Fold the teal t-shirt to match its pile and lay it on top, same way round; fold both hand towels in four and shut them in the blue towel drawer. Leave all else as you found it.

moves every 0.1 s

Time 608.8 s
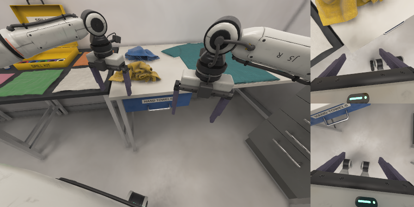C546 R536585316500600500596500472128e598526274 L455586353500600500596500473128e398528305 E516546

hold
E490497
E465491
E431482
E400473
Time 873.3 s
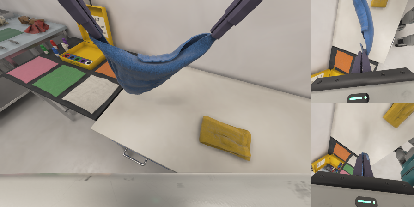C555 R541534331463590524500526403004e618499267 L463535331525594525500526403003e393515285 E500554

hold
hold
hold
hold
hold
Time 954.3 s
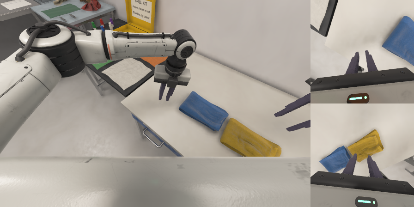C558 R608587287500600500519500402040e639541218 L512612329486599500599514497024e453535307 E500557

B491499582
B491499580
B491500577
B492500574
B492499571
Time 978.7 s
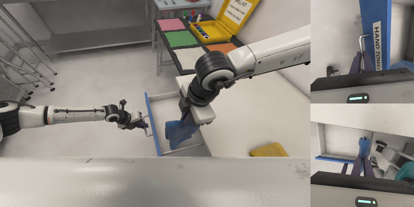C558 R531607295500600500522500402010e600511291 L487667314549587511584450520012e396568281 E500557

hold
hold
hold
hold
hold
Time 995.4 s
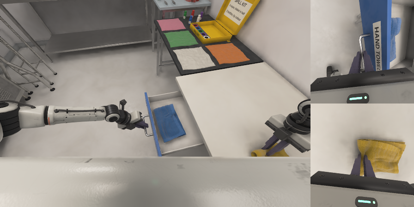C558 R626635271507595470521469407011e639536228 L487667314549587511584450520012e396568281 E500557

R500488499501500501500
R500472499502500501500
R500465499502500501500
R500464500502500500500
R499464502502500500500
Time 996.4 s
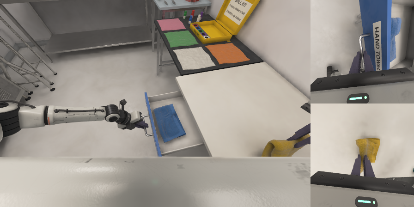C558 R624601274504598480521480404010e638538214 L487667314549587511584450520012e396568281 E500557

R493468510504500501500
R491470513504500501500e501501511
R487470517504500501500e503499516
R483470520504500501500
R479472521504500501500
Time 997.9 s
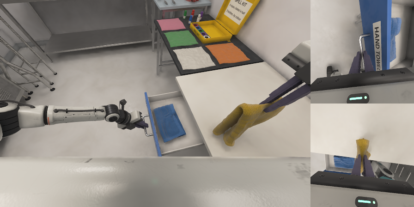C558 R585576295501600500522500402009e637527244 L487666314549587511584450520012e396568281 E500557

R462500507503500501500
R463500507503500502500
R463500507
R464500506502500501500
R463501504
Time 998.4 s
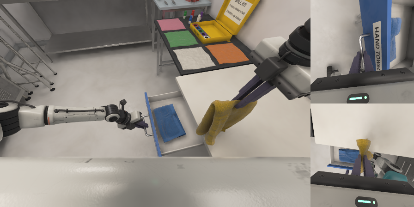C558 R565576298500600504522504402009e631519260 L487667314549587511584450520012e396568281 E500557

R461503501
R459505499e477487532
R457508496e473489533
R457510494e471491532
R461512493e471494529
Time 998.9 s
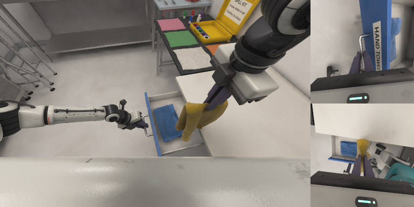C558 R542579297500600505522505403009e616513279 L487666314549587511584450520012e396568281 E500557

R466514494e472497525
R474515496e478500519
R482517497
R490521498499500501500
R496527499498500500500
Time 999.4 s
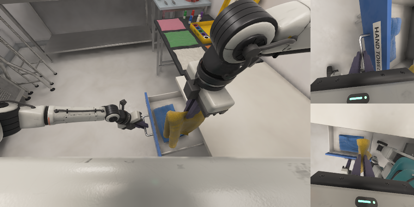C558 R530589295499600504522504402009e605514289 L487667314549587511584450520012e396568281 E500557

R499534501497500500500
R501536502497500499500
R501523502
R500507501500500500500
R500500500
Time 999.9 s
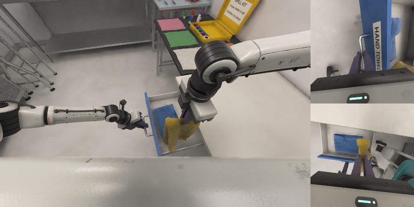C558 R530602295500600500522500402009e604522292 L487667314549587511584450520012e396568281 E500557

hold
hold
hold
hold
hold
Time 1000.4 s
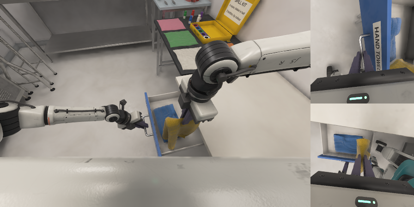C558 R530602295500600500522500402009e604522292 L487667314549587511584450520012e396568281 E500557

hold
hold
hold
hold
hold
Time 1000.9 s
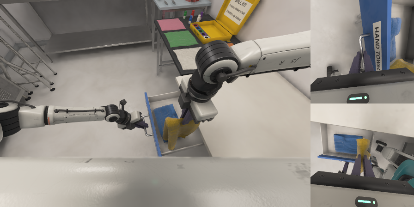C558 R530602295500600500522500402009e604522292 L487667314549587511584450520012e396568281 E500557

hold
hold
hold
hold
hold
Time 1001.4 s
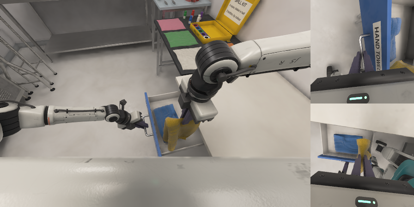C558 R530602295500600500522500402009e604522292 L487667314549587511584450520012e396568281 E500557

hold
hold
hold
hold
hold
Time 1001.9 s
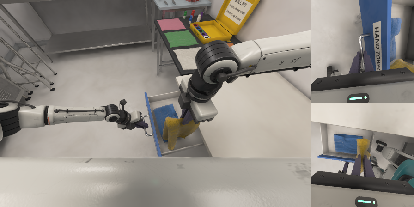C558 R530602295500600500522500402009e604522292 L487667314549587511584450520012e396568281 E500557

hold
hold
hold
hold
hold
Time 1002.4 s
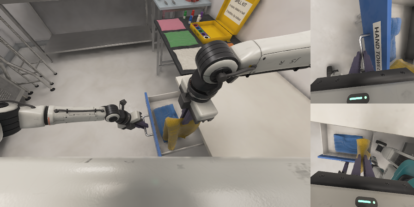C558 R530602295500600500522500402009e604522292 L487667314549587511584450520012e396568281 E500557

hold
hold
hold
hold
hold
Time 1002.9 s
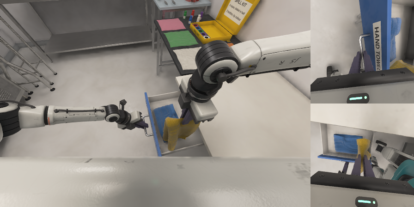C558 R530602295500600500522500402009e604522292 L487667314549587511584450520012e396568281 E500557

R497510508498500500500
R495520515496500499500
R494525518494500499500
R495525518494500499500e486512509
R496525517494500499500
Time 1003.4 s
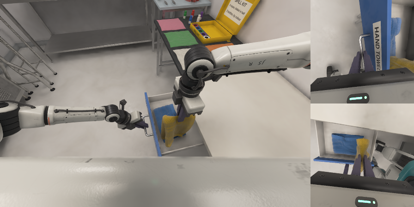C558 R527612302502600492522492403009e599528296 L487667314549587511584450520012e396568281 E500557

R496525516494500499500
R496524517495500499500
R497523518495500498500
R496523519496500499500
R495523519497500499500
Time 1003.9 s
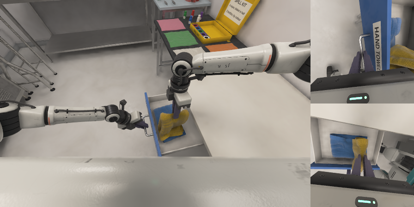C558 R525626312504598481521481404009e590537300 L487667314549587511584450520012e396568281 E500557

R495523520497500499500
R495522521
R496522521498500500500
R496522521498500500500
R495521522
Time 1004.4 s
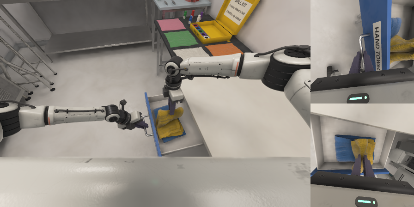C558 R523638323505597476521476405009e579545302 L487667314549587511584450520012e396568281 E500557

R494521523
R495521523
R495521523
R495521524
R495521523
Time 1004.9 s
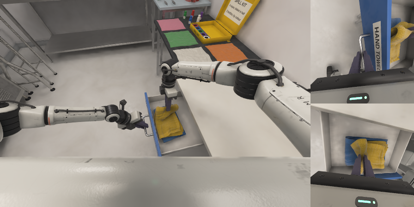C558 R520650336505597476521475405009e565554302 L487667314549587511584450520012e396568281 E500557

R496518520
R496515517
R497513515
R498509509
hold
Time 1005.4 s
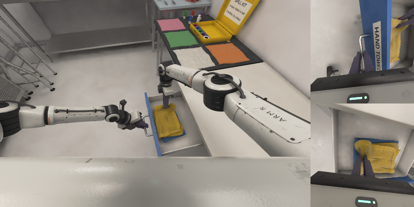C558 R518657343505597476521475405009e546562298 L487667314549587511584450520012e396568281 E500557

R501500502
hold
hold
R500500500500500500521
hold
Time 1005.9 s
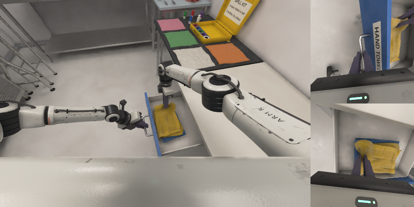C558 R518657344505597477521476405009e545562298 L487667314549587511584450520012e396568281 E500557

hold
hold
hold
hold
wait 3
R498500507502500500500
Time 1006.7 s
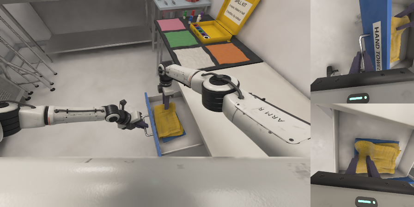C558 R518657344505597477521476405030e545562298 L487667314549587511584450520012e396568281 E500557

R497500514505500501500
R496497516506500501500
R498494515506500501500
R498488511505500501500
R499483507505500501500
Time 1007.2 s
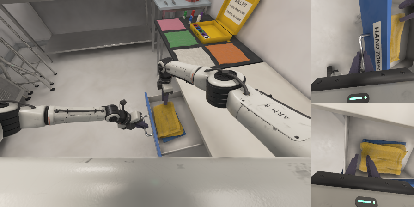C558 R517653351503599487522486403030e548559300 L487667314549587511584450520012e396568281 E500557

R499482503504500501500
R500482501502500501500
R500482500501500501500
R500482498
R501483496501500500500
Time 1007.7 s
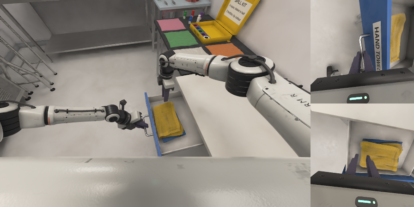C558 R517644351502600491522491403030e560551303 L487667314549587511584450520012e396568281 E500557

R501483496
R502483495
R501483493500500501500
R502483491501500501500
R502484490
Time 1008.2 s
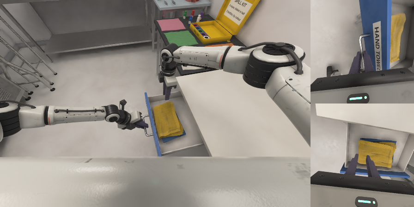C558 R518634348501600493522493403030e569544304 L487667314549587511584450520012e396568281 E500557

R501490493
R500497497
hold
R500500500500500500500
hold
hold
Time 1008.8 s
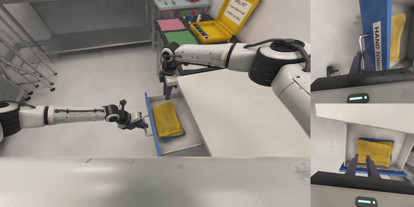C558 R518632346501600493522493403030e571542304 L487667314549587511584450520012e396568281 E500557

R508484496
R517468492501500500500e526475498
R521462489
R521465487501500500500
R521469487501500500500
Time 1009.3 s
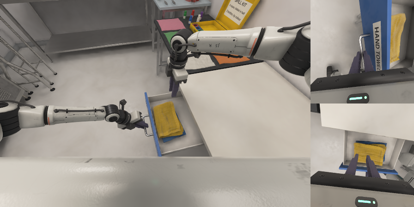C558 R526617342501600495522495403030e584531302 L487667314549587511584450520012e396568281 E500557

R523473486501500500500
R523479485
R523483484
R524486482500500500500 L501500501
R525487481 L504500502
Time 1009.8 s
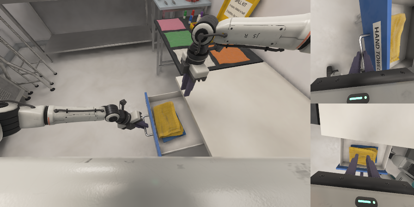C558 R539606333501600498522497402030e600524295 L487667314549587510584450520012e396568281 E500557

R526487481 L508500503
R526488480 L512500504
R526488478 L516500504
R526489477500500500500 L520500505
R527489477 L523500506
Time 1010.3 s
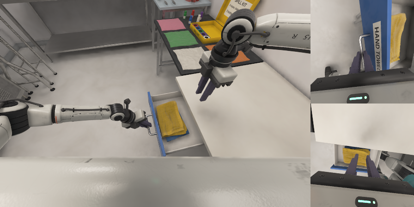C558 R553599322500600498522498402030e615522283 L493667315548587510585451520012e401570283 E500557

R528490476e526496471 L525500506
R528491475 L526500506
R528492473 L527500506
R529492472500500500500 L527500506e522503510
R529492472 L526500506
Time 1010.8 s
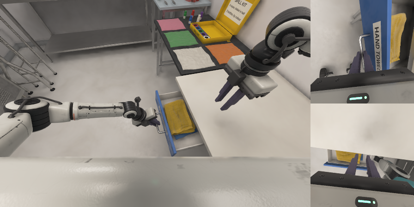C558 R568594307500600499522499402030e629522264 L507667318548587510585451520012e412573288 E500557

R530493471 L525500506
R531494470 L525500506
R531495468 L525500506
R531496467500500500500 L526500506
R532497467 L525500506
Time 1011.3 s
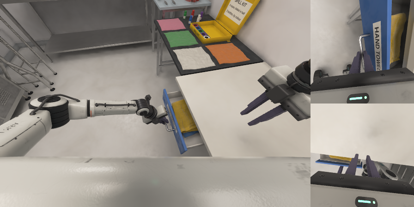C558 R585591290500600500522500402030e638530238 L520666322548587510585451520012e424575291 E500557

R533498466 L524500505
R534498464 L523500505e522500504
R532499466e493527446 L523500505
R520500479 L522500505
R507500493 L521500505
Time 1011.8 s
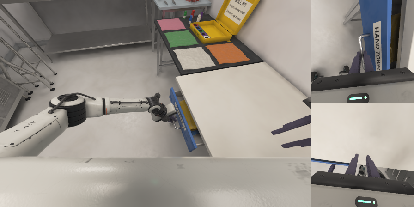C558 R600590274499600500522500402030e637542211 L532666325548587510585451520012e436576293 E500557

R501500500500500499500 L519500504
L517500504
L515500503
R500500501 L514500503
L512500502
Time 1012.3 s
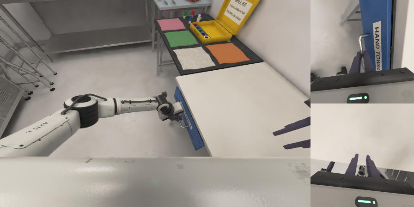C558 R601589273500600500522500402030e637542210 L541666326548587510585451520012e446577292 E500557

L510500502
L508500501
L505500501
hold
L498500499
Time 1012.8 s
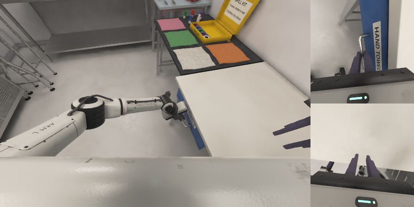C558 R601590273500600500522500402030e637542210 L546666327549587511584450520012e450577291 E500557

hold
hold
L499500499
L501500500
L501500500
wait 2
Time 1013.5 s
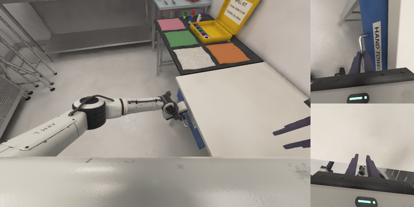C558 R601589273500600500522500402030e637542210 L546666327549587511584450520012e451577291 E500557

L502500500
L503500500
L503500500
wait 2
L501500500501501500518
L500500500
hold
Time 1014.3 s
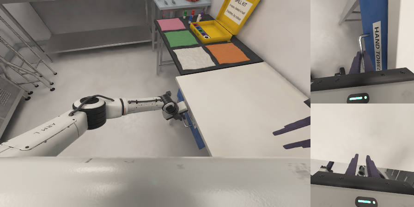C558 R601590273500600500522500402030e637542210 L546666327549587511584450520012e451577291 E500557

hold
hold
hold
L499500500
hold
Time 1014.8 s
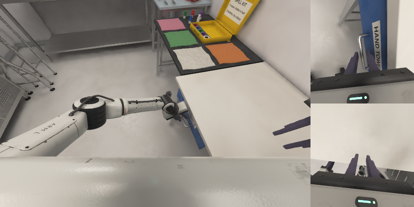C558 R601589273500600500522500402030e637542210 L547666327549587511585450519030e451577291 E500557

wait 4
L500500501
hold
L500500500
hold
hold
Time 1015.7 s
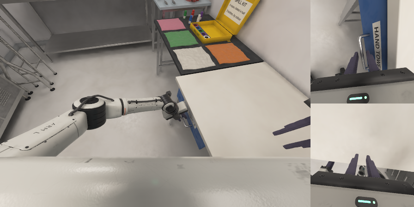C558 R601589273500600500522500402030e637542210 L546666328549587511585450519030e451577291 E500557

L491485498e484490509
L482469496e469482514
L478463496e464480513
L478464495e467481510
L477465494499501501500
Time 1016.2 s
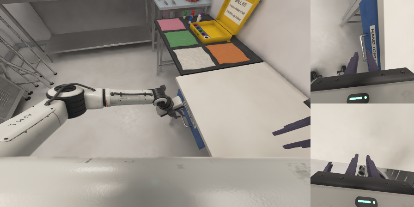C558 R601590273500600500522500402030e637542210 L536650325548587511585450519030e437570297 E500557

L476466494499501502500
L474468494499502504500
L473469494500503506500
L472470493499504507500
L471471492499504507500e481475504
